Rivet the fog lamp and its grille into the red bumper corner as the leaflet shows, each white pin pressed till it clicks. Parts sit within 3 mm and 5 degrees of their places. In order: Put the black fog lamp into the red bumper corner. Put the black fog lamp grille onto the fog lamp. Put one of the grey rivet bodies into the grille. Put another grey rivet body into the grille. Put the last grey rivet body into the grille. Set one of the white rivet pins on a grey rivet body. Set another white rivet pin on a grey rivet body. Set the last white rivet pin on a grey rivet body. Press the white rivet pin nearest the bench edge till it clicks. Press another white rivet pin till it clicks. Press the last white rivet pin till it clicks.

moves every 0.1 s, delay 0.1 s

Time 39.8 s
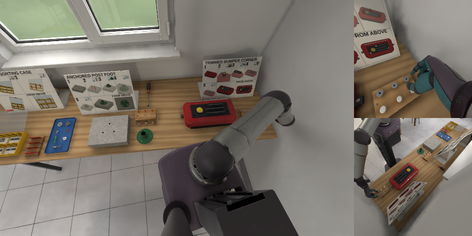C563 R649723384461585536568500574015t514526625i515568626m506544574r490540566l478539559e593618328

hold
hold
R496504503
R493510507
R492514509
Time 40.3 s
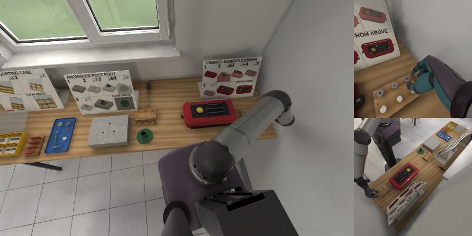C563 R649724384461585536568500574015t514526625i515568626m506544574r490540566l478539559e593619328

R494514507
R496512504
R497511502
hold
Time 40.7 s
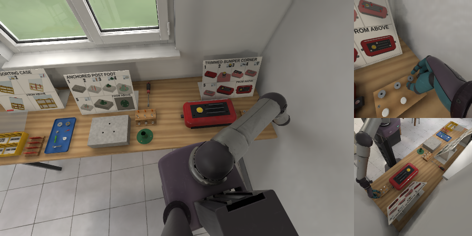C563 R647729387461585536567500574015t514526625i515568626m506544574r490540566l478539559e592623328

R499504499
hold
hold
Rt500500499
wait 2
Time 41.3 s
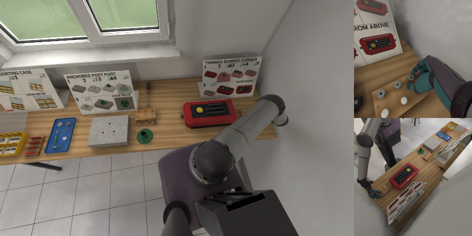C563 R647731387461585536568500574015t515526624i515568626m506544574r490540566l478539559e592625328

hold
Ri500501499
hold
R500499500
Rt500503500i500497500
R500498500
Rt500503500
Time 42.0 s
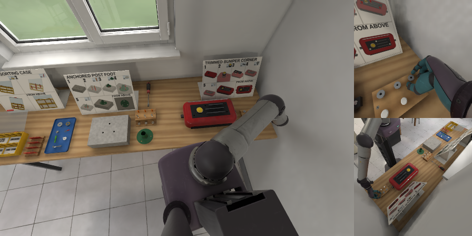C563 R647731387461585536568500574012t515528624i515566625m506543574r490540566l478539559e592625328

Rt500503500i500496500
hold
Rt500503500i500496500
hold
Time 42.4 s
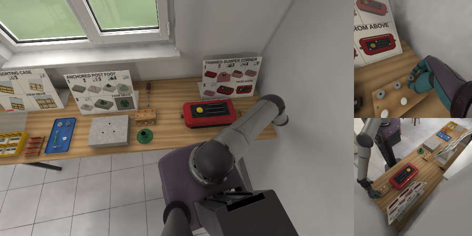C563 R647730387461585536568500574009t515530624i515563625m506543574r490540566l478539559e592625328

Rt500501500m500500499r500500499
R499498499m500500498r500500498l501500498
R499492499t500503499i500497499m500500497
R498483499500499500500r500501498
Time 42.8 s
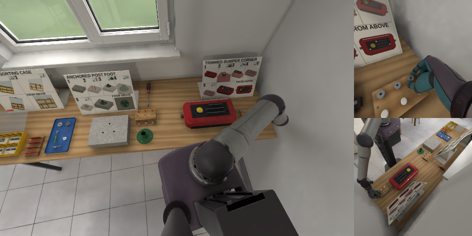C563 R647730387461585536568500574008t515530624i515562625m506544572r490540564l479539558e592624328

R494472499m500500498r500501498l500501499
R487464497500498501500
R477456496500498501500l500500499
R468452494500497500500
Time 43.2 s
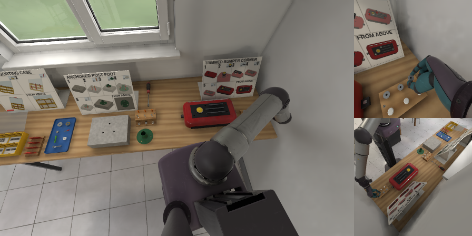C563 R643719386460585535566500575007t515530624i515562625m506544571r490541563l479540557e590611331

R455460492500497500500
R445472490500497500500
R437486488500497501500
R434494488500497501500
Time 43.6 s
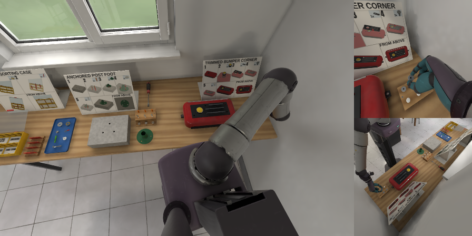C563 R626708384460585534564499577007t515531624i515562625m506544571r490541563l479540556e584592335

R433499488500496501500
R434500488
R434499489500497500500
R433499489500497500500
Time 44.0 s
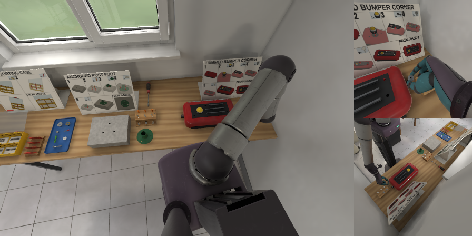C563 R606708380459585533562500578007t515531624i515562625m506544571r490541563l479539556e578586337

R433499488500497500500
R433499488500497500500
R434500488500497500500
R434500488500497501500
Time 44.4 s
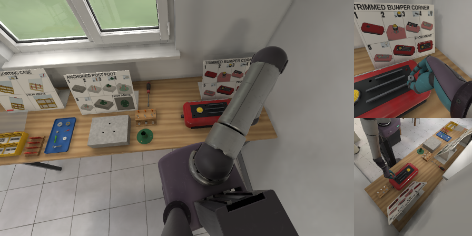C563 R583707377458585532559499580007t515531624i515562625m506544571r490541563l479539556e570581341

R434500488500497501500
R433499488500497501500e468499515
R433499488500497500500
R434499488500497500500
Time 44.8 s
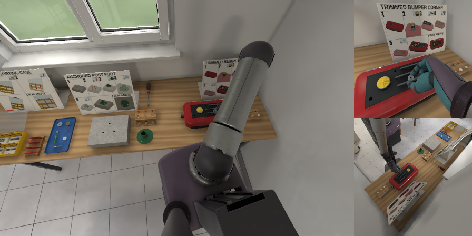C563 R557707372456585530556500583007t515531624i515562625m506544571r490541563l479539556e558580347

R437500488
R442501489500498500500
R456506492500498500500
R472510495
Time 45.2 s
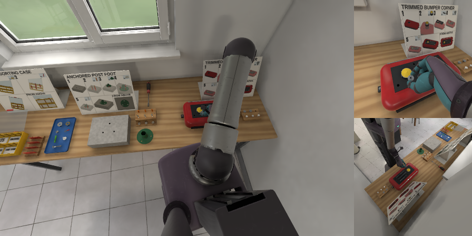C563 R537708369456585529554500584007t515531624i515562625m506544571r490541563l479539556e547581352

R487509497
R495505498500499501500
hold
hold
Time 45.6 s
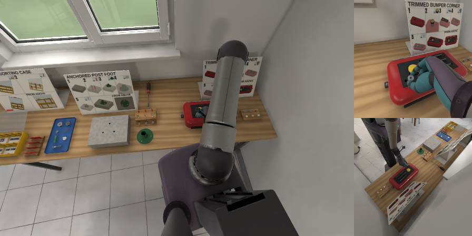C563 R533710368455585528553500585007t515531624i515562625m506544571r490541563l479539556e545584353

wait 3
R501500500
R502500500
hold
hold
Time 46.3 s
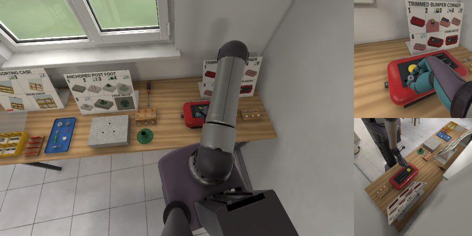C563 R534710368455585528553500585007t515531624i515562625m506544571r490541563l479539556e546584353

hold
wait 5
R494504502
R488509506
R486511507
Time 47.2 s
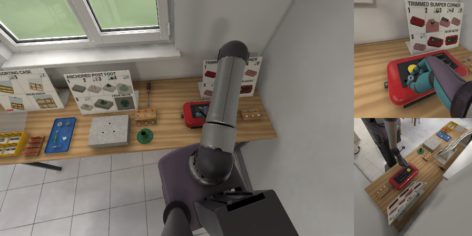C563 R534711369455585528553500585007t515531624i515562625m506544571r490541563l479539556e546585353

R490510505
R495508502
R499508500
hold
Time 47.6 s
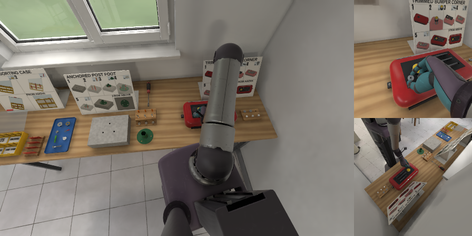C563 R530715371455585528553500585007t515531624i515562625m506544571r490541563l479539556e543589355

hold
R500500499
hold
hold
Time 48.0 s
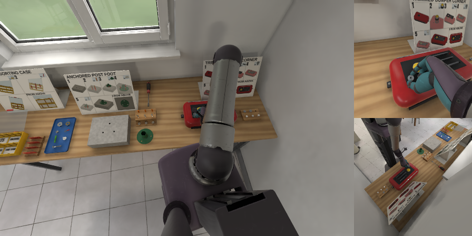C563 R530716371455585528553500585007t515531624i515562625m506544571r490541563l479539556e543590355

R500500500
hold
R500501500
R500502499
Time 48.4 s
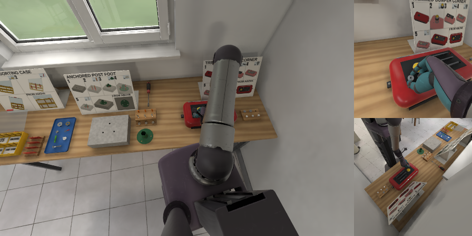C563 R530716371455585528553500585007t515531624i515562625m506544571r490541563l479539556e543590355

R500504499
R500504499t500502500
Rt500501500i500499500
Rt500499500i500501500
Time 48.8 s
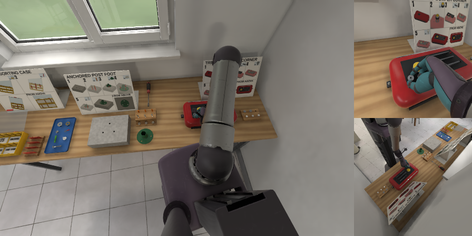C563 R530717371455585528553500585008t515530624i515562625m506544571r490541563l479539556e543592356

Rt500497500i500503500
R500500499t500496500i500504500
hold
Ri499503500m500500502r500500502l500500501
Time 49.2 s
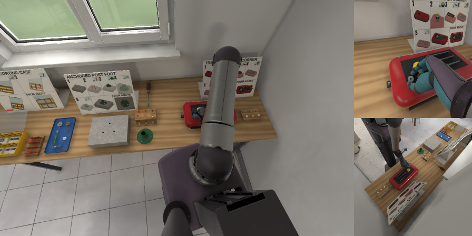C563 R530717371455585528553500585013t515527624i515565625m506544571r490541563l479539556e543592356

Rl500500502
R500498499i500502500m500500502r500500502
R501489499500501500500m500500502r500500502l500500502
R504481500t500499500
R518479502501502500500
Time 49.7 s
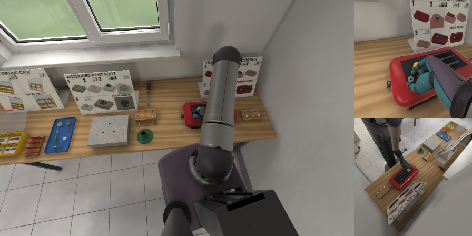C563 R530716371455585528554500584015t515526624i515568625m506544573r490541565l478539559e543589355

R534485504500502500500
R552493505500503500500e526489490
R561496507e532493488
R565499507500503500500
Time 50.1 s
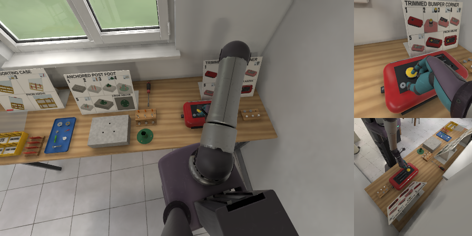C563 R539711373456585530555500583016t515525624i515568625m506544574r490541566l478539559e548584352

R566499508
R567499508500503500500
R567499508500503500500r500499500
R566499508500503500500
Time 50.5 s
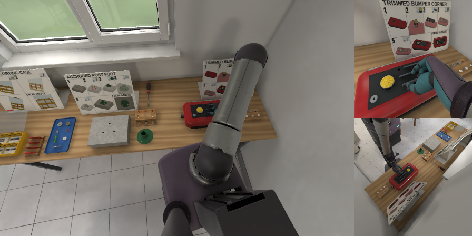C563 R562711376456585531558500582016t515525624i515569625m506544574r490541566l478539559e561583347

R566499507500503500500
R566499507501503500500e526507487
R566499507501503499500e525509487
R566499508500503499500e523511488
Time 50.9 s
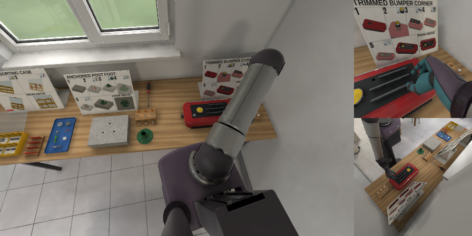C563 R588711379457584533561500579016t515525624i515569625m506544574r490540566l478539559e573586341

R565499508500503499500e524513487
R566498508500503500500e522515488
R565500507500503500500
R563503507500503500500
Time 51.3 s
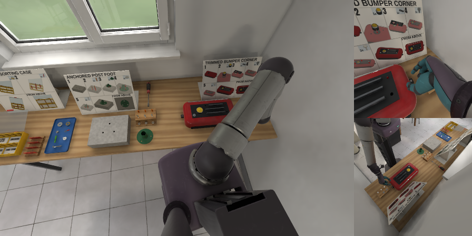C563 R608711382459584534563500578016t515525624i515569625m506544574r490540566l478539559e580589337

R559509506500503500500
R548521505501503499500
R537532504501503499500
R523538502
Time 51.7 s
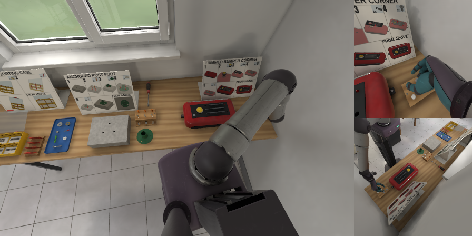C563 R629714385459584535565500576016t515525624i515569625m506544574r490540566l478539559e587599334

R514537501
R505529500
R501521500500501500500
R500511500
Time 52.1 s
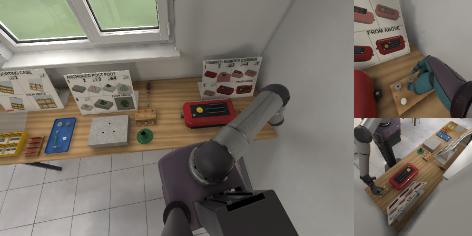C563 R636727385460584536567500575016t515525624i515569625m506544574r490540566l478539559e590614331

R500506499
hold
R499500499
hold
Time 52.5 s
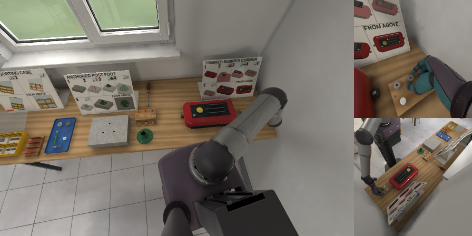C563 R636731386460584536567500574016t515525624i515569625m506544574r490540566l478539559e591617331

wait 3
R499499499
hold
hold
R499498499
Rt500504500i500495500
R499498500
Rt500504500i500495500
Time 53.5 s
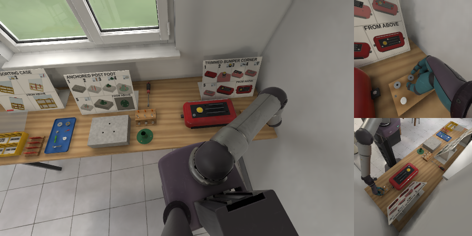C563 R636730386460584536567500574013t515527624i515566626m506544574r490540566l478539559e591617331

Rt500504500i500495500
R499499499
Rt500499500i500499500
R499498499t500501500i500497499m500500499r500500499l501500499
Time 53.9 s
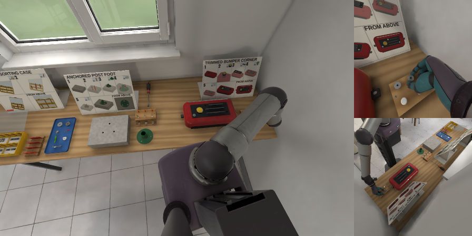C563 R636730386460584536567500574008t515530624i515563626m506544574r490540566l478539559e590617331

R499491499m500500498r500501498l501500498
R498483499t501504499i501496499m500500497
R494472499500499499500r500501498
R487464499500498499500l500500499
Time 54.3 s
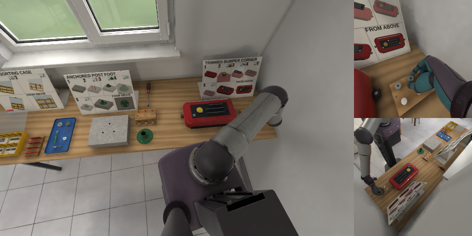C563 R635728386460584536567500574008t515529625i515561625m507544572r490541564l479540558e590614332

R477456500500497500500m500500499
R467452501500496500500r500500499
R454460501500496500500
R443472501500496500500
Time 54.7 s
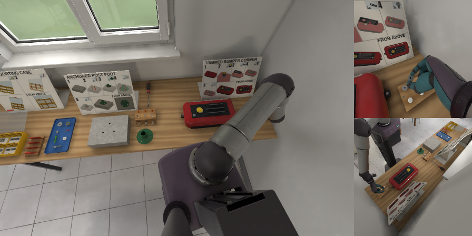C563 R627712386460585535565499576008t515530624i516561626m507544571r490541563l479540557e584595335

R436487501500496501500
R434494502500496501500
R433498502500496501500
R433499501500496500500
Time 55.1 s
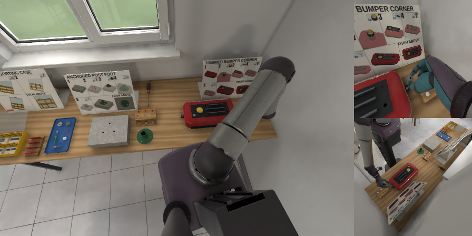C563 R606707387458585533562500579008t515530624i516561626m507544570r490541563l479540557e576585339

R432500501500496500500
R432500501500496500500
R432499502500496500500
R433499502500497500500
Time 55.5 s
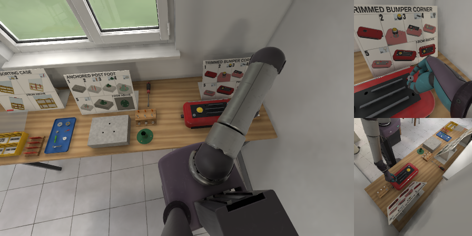C563 R582707388457585531558499582008t515530624i516561626m507544570r490541563l479540557e566581343

R435499502500497501500e464495515
R440501501500497501500e466498514
R455506500500497500500
R471510500500498500500
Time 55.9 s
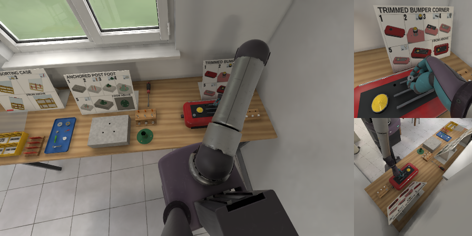C563 R563707389456585530555500583008t515530624i516561626m507544570r490541563l479540557e557580347

R486509499
hold
R499501499
hold
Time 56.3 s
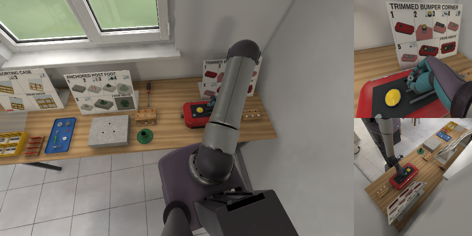C563 R555710389455585529554500584008t515530624i516561626m507544570r490541563l479540557e553582350

hold
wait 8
R494504503
R489508507
R487511508
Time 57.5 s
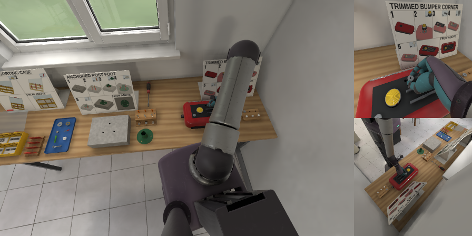C563 R554711389455585529554500584008t515530624i516562626m507544570r490541563l479540557e552583351

R490510505
R494509502
R498507500
R499504500
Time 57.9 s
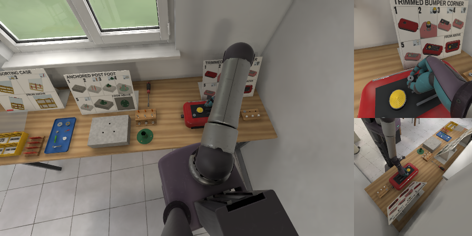C563 R551715391455585529554500584008t515530624i516561626m507544570r490541563l479540557e551586352

hold
R500500499
hold
hold
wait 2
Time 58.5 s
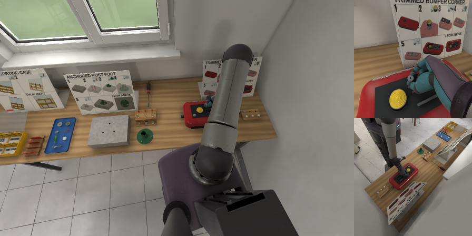C563 R551716391455585529554500584008t515530624i516562626m507544570r490541563l479540557e550587352

hold
R500500499
hold
hold
hold
R500500499
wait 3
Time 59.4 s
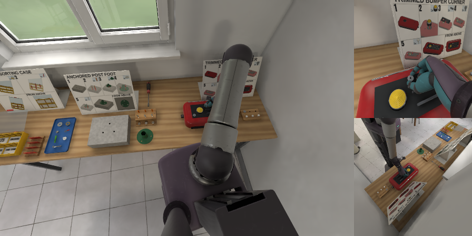C563 R551716391455585529554500584008t515530624i516561626m507544570r490541563l479540557e551588353

R500501499
R500502499
R500503499
R500503499t501502500
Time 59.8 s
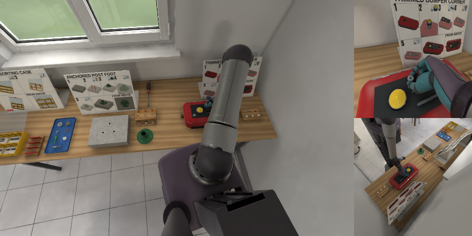C563 R551717391455585529554500584008t515530624i516561626m507544570r490541563l479540557e551588353

Rt500501500i500499500
Rt500499500i500501500
Rt500497500i500503500
Rt500495500i500505500
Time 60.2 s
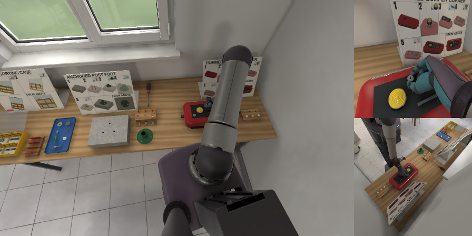C563 R551718391455585529554500584009t515529624i516562626m507544570r490541563l479540557e551589353

hold
Rt500499500i499504500m500500502r500500502l500500501
Rl500500502
R500498499m500500502
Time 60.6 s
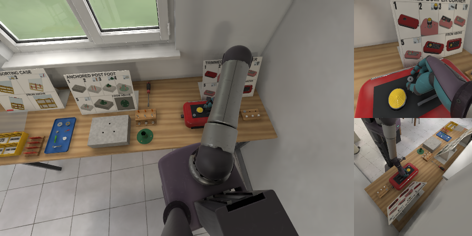C563 R551718391455585529554500584016t515525624i515568626m507544572r490541564l479539558e551589353

R501489499m500500502r500500502
R504480499500501500500l500500501
R519479497501502500500
R535485495500503500500
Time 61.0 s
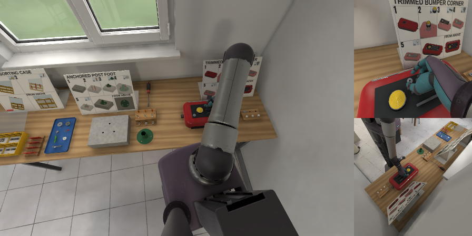C563 R553713391455584529555500584015t515526624i515568626m507544574r490541566l479539559e552584351

R553493494500503500500
R562497494500504500500
R566499492500504500500e535505486
R567499492500504500500e533507486
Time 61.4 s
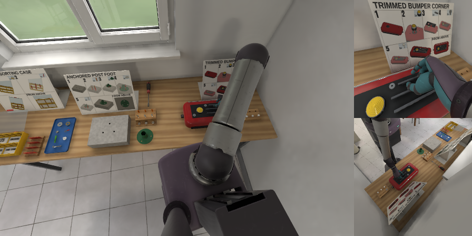C563 R573711389457585531558500581015t515526624i515568626m507544574r490541566l479539559e563584346

R567499493500504500500
R567499493500504500500
R567499492500504500500
R566499492500504500500
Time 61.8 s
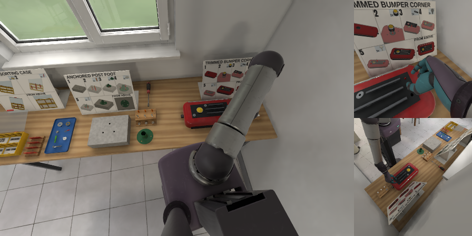C563 R593711388458584533561500579015t515526624i515568626m507544574r490541566l479539559e571586342

R565503492500504500500
R561509493500504499500
R551520494501504499500
R538532495
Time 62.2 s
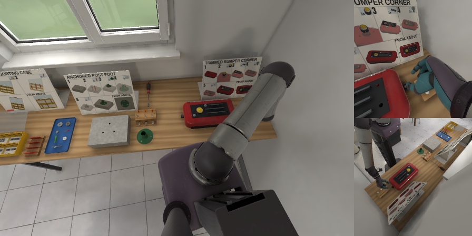C563 R618714385460585535565500576015t515526624i515568626m507544574r490541566l479539559e583594336

R523538497501503500500
R514537498
R506530499
R502522499
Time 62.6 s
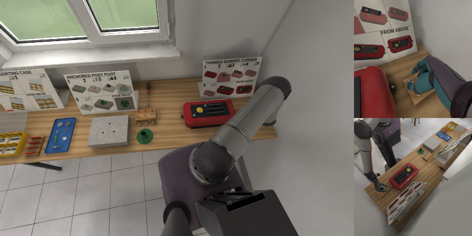C563 R625727385460584536567500574015t515526624i515568626m507544574r490541566l479539559e588608334

R500512499
hold
hold
hold
